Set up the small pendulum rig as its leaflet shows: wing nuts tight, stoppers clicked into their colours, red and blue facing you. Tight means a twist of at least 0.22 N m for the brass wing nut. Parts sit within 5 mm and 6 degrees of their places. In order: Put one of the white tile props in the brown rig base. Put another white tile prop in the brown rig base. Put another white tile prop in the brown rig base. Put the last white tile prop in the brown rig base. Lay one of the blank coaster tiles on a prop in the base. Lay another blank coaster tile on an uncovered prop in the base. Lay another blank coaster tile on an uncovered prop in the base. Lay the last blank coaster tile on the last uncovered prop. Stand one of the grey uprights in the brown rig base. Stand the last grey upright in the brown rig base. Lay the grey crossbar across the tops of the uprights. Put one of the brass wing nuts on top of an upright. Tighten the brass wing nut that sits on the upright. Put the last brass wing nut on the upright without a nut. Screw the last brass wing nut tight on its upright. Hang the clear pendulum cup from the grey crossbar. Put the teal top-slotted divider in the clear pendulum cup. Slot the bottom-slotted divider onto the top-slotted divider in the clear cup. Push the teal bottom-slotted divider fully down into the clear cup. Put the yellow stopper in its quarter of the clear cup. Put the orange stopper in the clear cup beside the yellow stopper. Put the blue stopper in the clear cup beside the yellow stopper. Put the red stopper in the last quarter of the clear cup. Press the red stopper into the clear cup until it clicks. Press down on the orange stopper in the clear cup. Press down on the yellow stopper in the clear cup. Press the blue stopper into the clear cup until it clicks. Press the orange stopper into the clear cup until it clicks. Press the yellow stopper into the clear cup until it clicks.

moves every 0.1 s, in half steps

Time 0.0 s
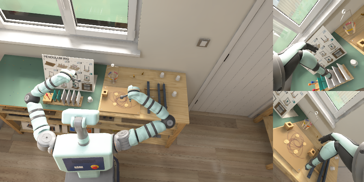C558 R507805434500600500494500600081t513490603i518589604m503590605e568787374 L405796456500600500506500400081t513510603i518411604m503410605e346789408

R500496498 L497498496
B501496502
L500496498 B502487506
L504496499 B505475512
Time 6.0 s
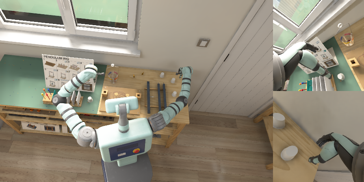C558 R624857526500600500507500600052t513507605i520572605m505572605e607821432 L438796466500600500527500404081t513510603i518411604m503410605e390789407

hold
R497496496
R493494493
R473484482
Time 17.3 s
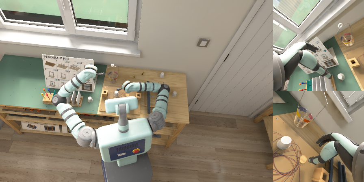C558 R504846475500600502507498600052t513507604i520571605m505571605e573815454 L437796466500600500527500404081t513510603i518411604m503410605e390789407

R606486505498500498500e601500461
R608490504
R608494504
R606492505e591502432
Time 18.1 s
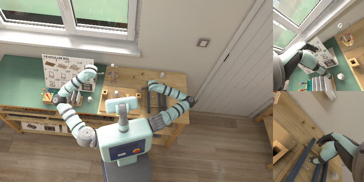C558 R551844478500600501507499600052t513507604i520571605m505571605e615808424 L438796466500600500527500404081t513510603i518411604m503410605e390789407

R606500503e552440412
R602502503500500500500e540472417 Le503506504
R602504503e532530427
R607506502e524564432
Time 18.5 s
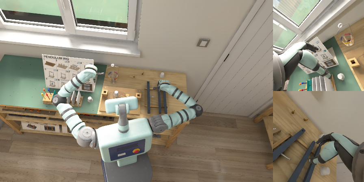C558 R573845480499600501506499600052t513507604i520571605m505571605e625804405 L437796466500600500527500404081t513510603i518411604m503410605e390789407

R607510502e516566441
R606514503e509560448
R606520503e502552457
R601526501498500498500e499542466
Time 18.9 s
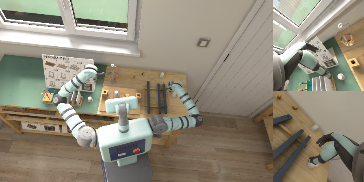C558 R597849481499600501506499600052t513507604i520571605m505571605e628818392 L438796467500600500527500404081t513510603i518411604m503410605e390789407

R589544499e494546475
R573554501e491546483
R540536500
hold
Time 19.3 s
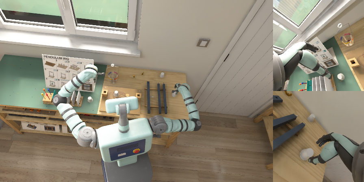C558 R610858482499600500506500600052t513507604i520571605m505571605e627826387 L438796467500600500527500404081t513510603i518411604m503410605e390790407

R497500496
hold
hold
hold
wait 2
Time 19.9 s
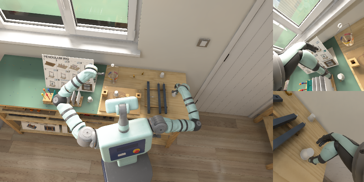C558 R610858481500600500506500600052t513507604i520571605m505571605e627826387 L438796466500600500527500404081t513510603i518411604m503410605e390790407

R496494499
hold
hold
hold
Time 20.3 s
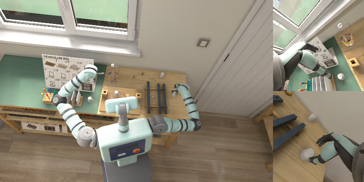C558 R610858482500600500506500600052t513507604i520571605m505571605e627826387 L438796466500600500527500404081t513510603i518411604m503410605e390790407

R495514495
R493532493500502500500
R495534495
R497532496
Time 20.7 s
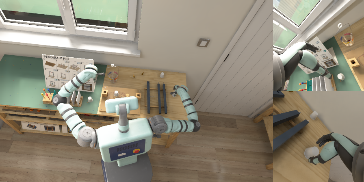C558 R609865481500600500507500600052t513507604i520571605m505571605e626829386 L438796466500600500527500404081t513510603i518411604m503410605e390790407

R497530496
R499528496
R500514498
hold
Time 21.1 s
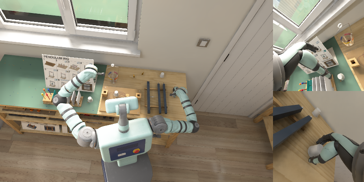C558 R609870481500600500507500600052t513507604i520571605m505571605e625832386 L438796466500600500527500404081t513510603i518411604m503410605e390790407

hold
Rt500503500i500497500m500497500
Rt500505500i500495500m500495500
Rt500505500i500495500m500495500
Rt500505500i500495500m500495500
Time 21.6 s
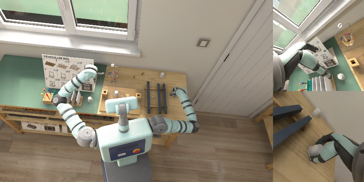C558 R609870481500600500507500600042t513511604i520566605m505566606e625832386 L438796466500600500527500404081t513510603i518411604m503410605e390790407

Rt500504500i500495500m500495500
Rt500504500i500495500m500495500
Rt500504500i500495500m500495500
Rt500504500i500495500m500495500
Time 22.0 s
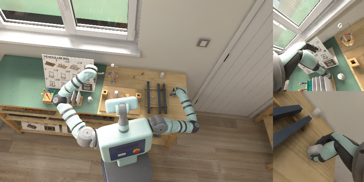C558 R609870481500600500507500600033t513515605i520560605m505561606e625832386 L438796466500600500527500404081t513510603i518411604m503410605e390790407

Rt500499500i500495500m500499500
Rt500502500i500499500m500498499
Rt500507499i500499500m500497499
Rt501512498i499498499m500495498
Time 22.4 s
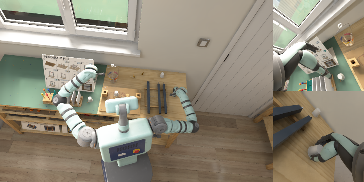C558 R609870481500600500507500600032t513515605i520559606m505560605e625832386 L438796466500600500527500404081t513510603i518411604m503410605e390790407

Rt501513498i499496499
Ri499494499m500493498
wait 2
Rt500512498
R500494498
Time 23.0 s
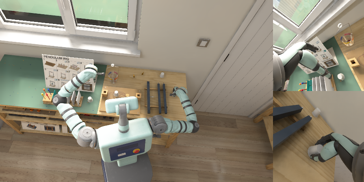C558 R609870481500600500507500600031t513516605i520559605m505560605e625832386 L438796466500600500527500404081t513510603i518411604m503410605e390790407

R500476498
R495454497
R475444498500498500500
R450442503502496500500
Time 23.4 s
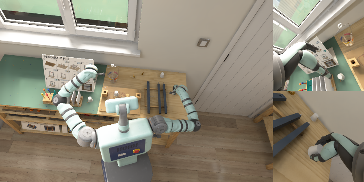C558 R605861481500600500506500600031t513516605i520559606m505560605e627828387 L438796466500600500527500404081t513510603i518411604m503410605e390790407

R427452511502494500500e502474538
R411464515e496474555
R405470516500496500500e493470562
R403474512
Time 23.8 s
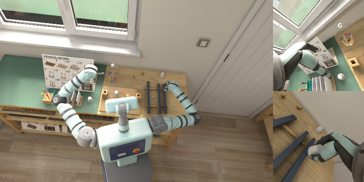C558 R586854485500600501503499600031t513516605i520559605m505560605e626821397 L438796467500600500527500404081t513510603i518411604m503410605e390790407

R400476509500498502500
R400478507
R401480502500498502500e472488571
R399482499e462506574
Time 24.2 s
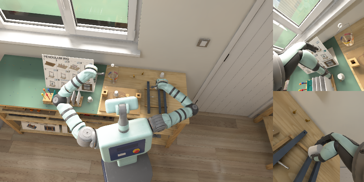C558 R564850486500600501502499600031t513516605i520559606m505560605e622814412 L438796466500600500527500404081t513510603i518411604m503410605e390789407

R398482495e454518575
R398482491e447524577
R397484487e440526575
R399486485e432524573
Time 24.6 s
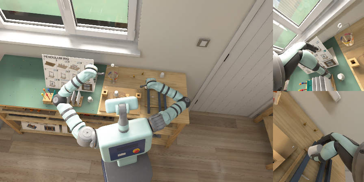C558 R542847484500600501502499600031t513516605i520559606m505560605e611818428 L438796466500600500527500404081t513510603i518411604m503410605e390789407

R400488480e427520569
R401492476500500500500e423514566
R401498472500502500500e418512561
R403502470e415508553
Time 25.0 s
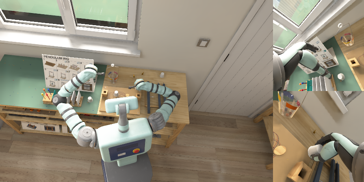C558 R520847479500600501503499600031t513516605i520559606m505560605e594821443 L437796466500600500527500404081t513510603i518411604m503410605e390789407

R406514465500502502500e416510545
R416528464498504502500e420518534
R439552471498504500500e440536515
R462568477500504500500e461550498
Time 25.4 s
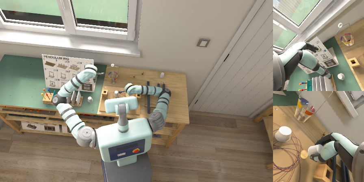C558 R504856473501600500506500600031t513516605i520559606m505560605e577824450 L437796466500600500527500404081t513510603i518411604m503410605e390789407

R484546484e481540493
hold
hold
hold
hold
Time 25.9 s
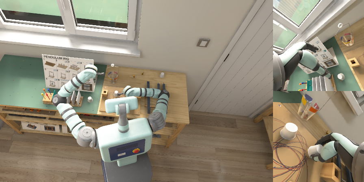C558 R503860472500600500507500600031t513516605i520559606m505560605e575829449 L437796466500600500527500404081t513510603i518411604m503410605e390789407

R500498498
hold
R500502498500500502500
R500514498501500504500
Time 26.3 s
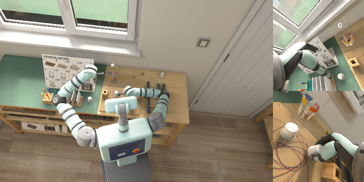C558 R503861472499600501507500600031t513516605i520559606m505560605e575830449 L437796466500600500527500404081t513510603i518411604m503410605e390789407

R500520498
R500516498
R500510498
hold
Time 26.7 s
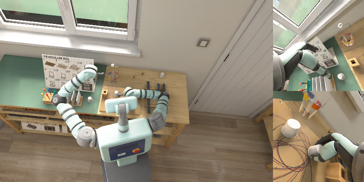C558 R503865472498600500507500600031t513516605i520559605m505560605e576833447 L437796466500600500527500404081t513510603i518411604m503410605e390789407

Rt501506499i500497499m500497499
Rt501500500i500499500m500499500
Rt500499500i500501500m500501500
Rt500499500i500502500m500502500
Rt500498500i500503500m500503500
Rt500498500i500503500m500503500
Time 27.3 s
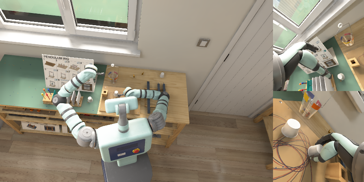C558 R503865472498600500507500600036t513513605i520561606m506563605e576833447 L437796466500600500527500404081t513510603i518411604m503410605e390789407

Rt500493500i500510500m500508500
Rt500495500
hold
Rm500502500
hold
